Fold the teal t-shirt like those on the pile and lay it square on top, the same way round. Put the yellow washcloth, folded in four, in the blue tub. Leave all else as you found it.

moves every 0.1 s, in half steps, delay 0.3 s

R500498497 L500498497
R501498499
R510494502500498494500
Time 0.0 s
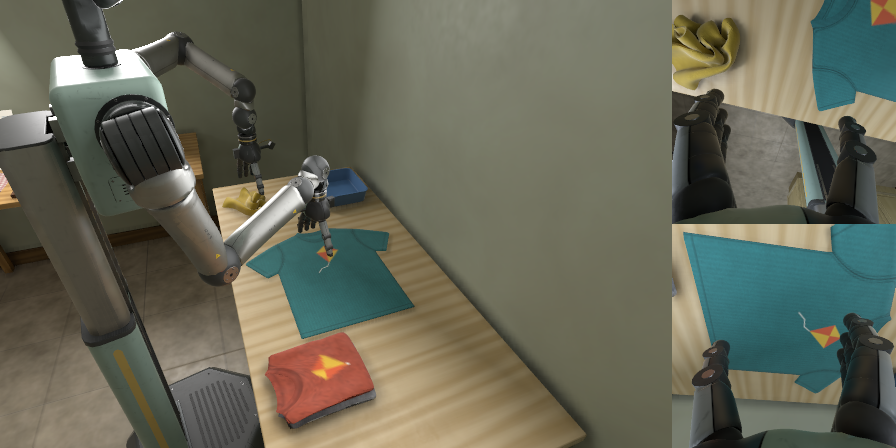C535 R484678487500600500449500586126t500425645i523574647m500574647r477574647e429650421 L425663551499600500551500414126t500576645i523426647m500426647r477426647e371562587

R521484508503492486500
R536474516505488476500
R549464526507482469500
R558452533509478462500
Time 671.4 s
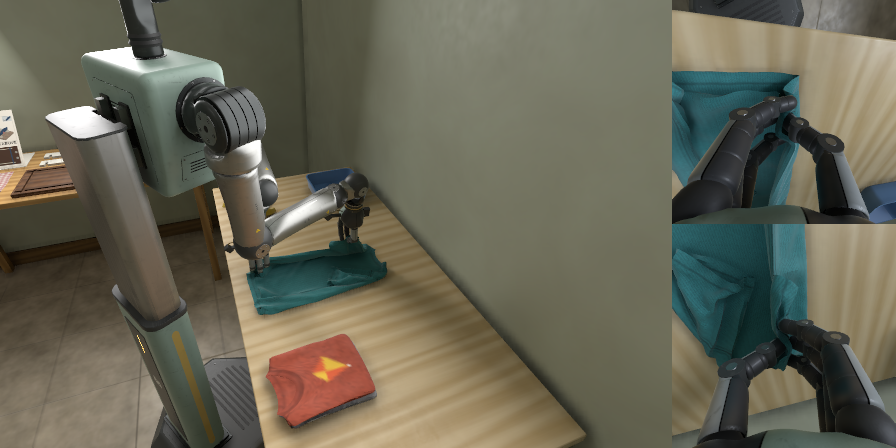C535 R510700514493598518473481594000t500494642i523504644m500512647r477504645e443652448 L434710492493598518466480592000t500504645i523505644m500486648r477504644e426609543

hold
hold
R494498500
hold
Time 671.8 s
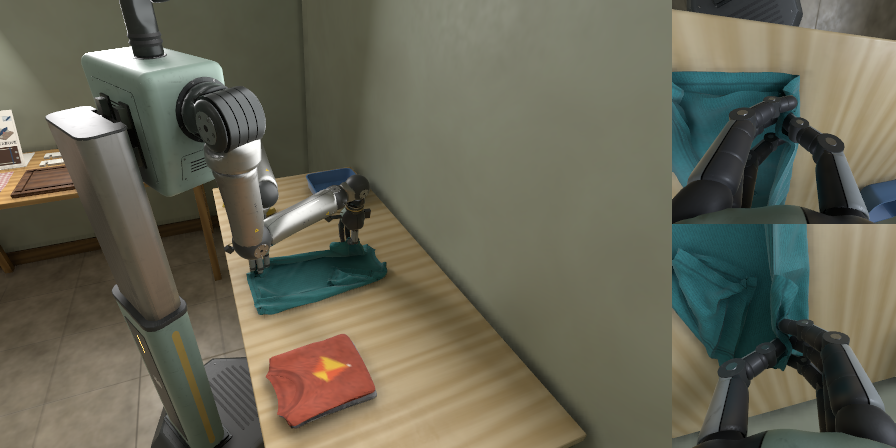C535 R510700514493598517473482594000t500494642i523504644m500512647r477504645e444651448 L434710492493598518466480592000t500504645i523505644m500486648r477504644e426609542

hold
hold
hold
hold
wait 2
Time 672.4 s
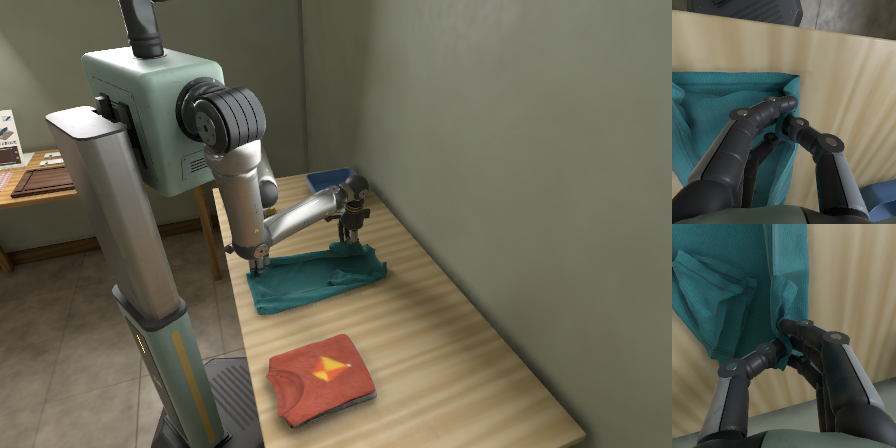C535 R510700514493598517473482594000t500494642i523504644m500512647r477504645e443651448 L434710492493598518466480592000t500504645i523505644m500486648r477504644e426609542

Re509502495
Re516502491
R497498500e522502491
Re521500494
Re524500497
Re526500498
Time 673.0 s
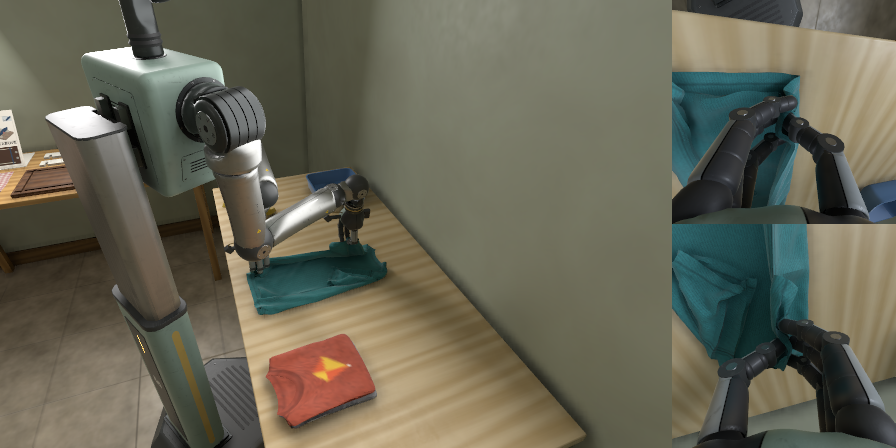C535 R510700514493598517473481594000t500494642i523504644m500512647r477504645e446652446 L434710492493598518466480592000t500504645i523505644m500486648r477504644e426609542

Re528498498
Re531498501
Re532496503
Re532496503
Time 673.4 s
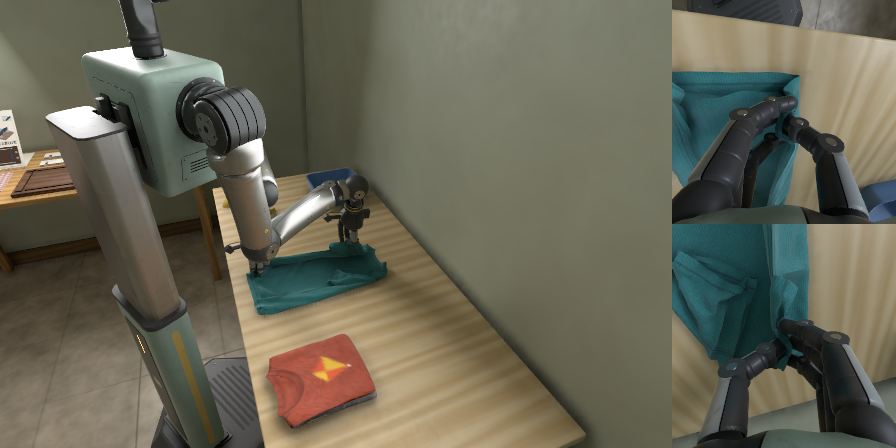C535 R510700514493598517473482594000t500494642i523504644m500512647r477504645e451652445 L434710492493598518466480592000t500504645i523505644m500486648r477504644e426609542

Re535496506
R497498500e537494504
Re539492504
hold
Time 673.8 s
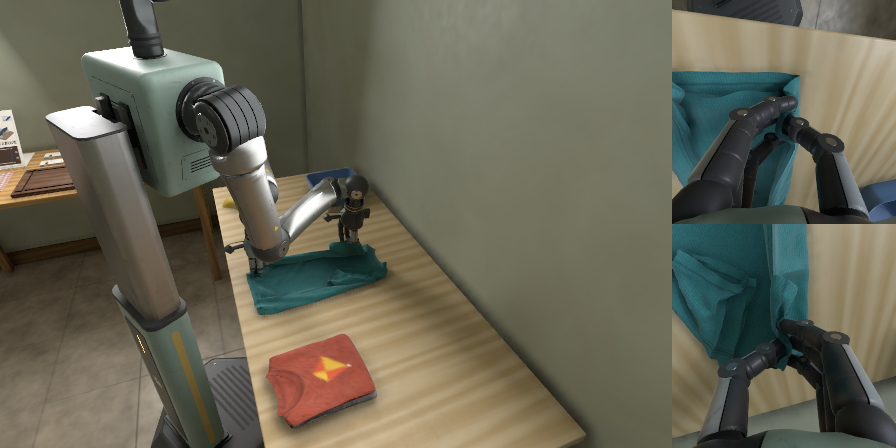C535 R510700514493598517473482594000t500494642i523504644m500512647r477504645e457651445 L434710492493598518466480592000t500504645i523505644m500486648r477504644e426609542

hold
hold
hold
hold
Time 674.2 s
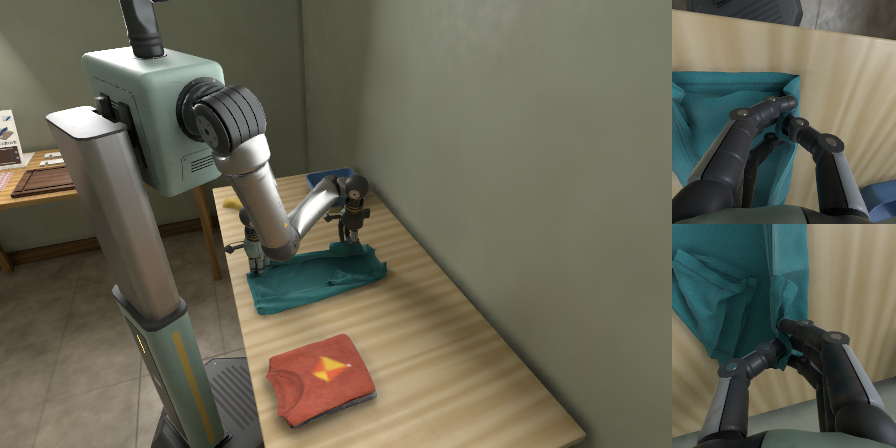C535 R510700514493598517473482594000t500494642i523504644m500512647r477504645e462650445 L434710492493598518466480592000t500504645i523505644m500486648r477504644e426609542

hold
R502506496504502502500 L499502499499500499500
R506514489507504502500 L500506494496500498500
R508520488507506502500 L500508494494500497500
R508520488507506502500 L500508494
R506518489508504503500 L499506496496500498500
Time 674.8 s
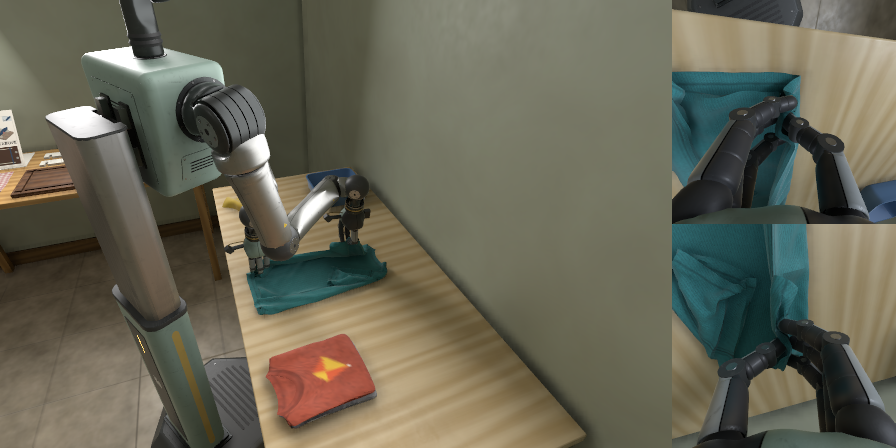C535 R511701513492598519474480594000t500494642i523504644m500512647r477504645e458651447 L435711492493598517466481592000t500504645i523505644m500486648r477504644e426610543

R503518489508504503500 L499506496494500497500e484514512
R497498500500500500500 L497498500500500500500e499500501
L496496501
hold
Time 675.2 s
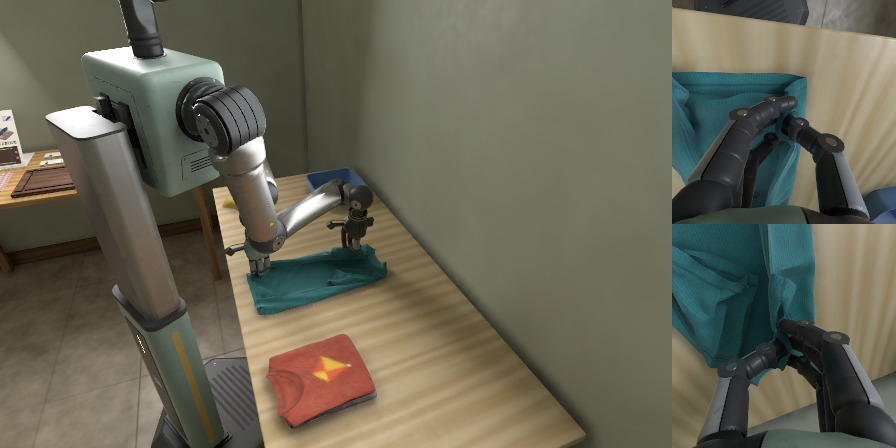C535 R513706511491596526478473594000t500494642i523504644m500512647r477504645e450649456 L435713491494599514466485593000t500504645i523505644m500486648r477504644e424611544

hold
hold
hold
hold
